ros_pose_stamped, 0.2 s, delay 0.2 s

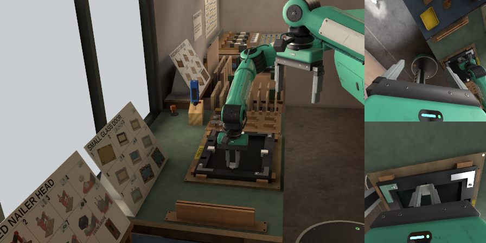R 591 79 58, 1 0 -100, 97 -24 1, 23. L 463 421 466, -1 0 -100, 56 -83 0, 110. Base. Camera 746 1369 821, 2 -91 -41, -100 0 -6
right_pose: {position: {x: 0.5906, y: 0.0795, z: 0.0580}, orientation: {x: 0.788, y: 0.616, z: 0.003, w: 0.002}}
right_gripper: {position: 0.0228}
left_pose: {position: {x: 0.4627, y: 0.4214, z: 0.4659}, orientation: {x: 0.957, y: 0.291, z: -0.004, w: 0.000}}
left_gripper: {position: 0.1100}
base: {forward: 0.0000, left: 0.0000, turn_left: 0.000}

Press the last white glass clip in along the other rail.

right_pose: {position: {x: 0.5918, y: 0.0773, z: 0.0549}, orientation: {x: 0.788, y: 0.616, z: -0.004, w: 0.000}}
right_gripper: {position: 0.0000}
left_pose: {position: {x: 0.4626, y: 0.4213, z: 0.4660}, orientation: {x: 0.957, y: 0.291, z: -0.004, w: 0.000}}
